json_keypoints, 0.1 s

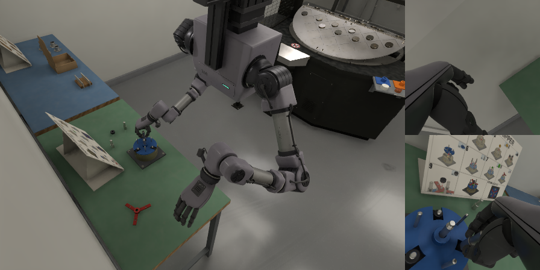R 252 -363 108, 2 -1 -100, 78 -62 2, 11, tips 15 32 124, 21 58 125, 5 59 125, -11 40 61, -27 38 55. L 440 270 409, 0 0 -100, -100 0 0, 96, tips 15 12 123, 26 -105 124, 5 -106 125, -16 -106 122, -40 -102 103. Base. Camera 722 572 1193, -49 -48 -72, -74 68 5
{"right": {"points": [249.6, -362.8, 227.8, 239.4, -353.8, 107.6, 263.8, -373.1, 108.1], "thumb": [14.8, 32.4, 123.7], "index": [21.5, 58.4, 124.7], "middle": [5.0, 58.6, 125.3], "ring": [-11.4, 40.0, 60.7], "little": [-27.1, 37.6, 54.8]}, "left": {"points": [440.4, 269.7, 529.4, 382.4, 269.7, 409.4, 498.4, 269.7, 409.4], "thumb": [15.0, 12.0, 123.1], "index": [25.9, -105.4, 124.4], "middle": [5.0, -106.2, 125.3], "ring": [-16.1, -106.3, 121.7], "little": [-39.7, -102.0, 103.2]}, "base": [0.0, 0.0, 0.000]}

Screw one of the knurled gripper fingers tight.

{"right": {"points": [250.4, -361.5, 227.8, 246.2, -355.0, 107.7, 256.8, -372.0, 108.1], "thumb": [16.7, 53.4, 115.7], "index": [20.5, 47.9, 120.8], "middle": [5.0, 47.2, 119.8], "ring": [-11.4, 40.5, 58.0], "little": [-27.1, 38.6, 52.7]}, "left": {"points": [440.2, 269.6, 529.5, 382.2, 269.5, 409.6, 498.2, 269.5, 409.5]}, "base": [-0.1, 0.1, 0.000]}
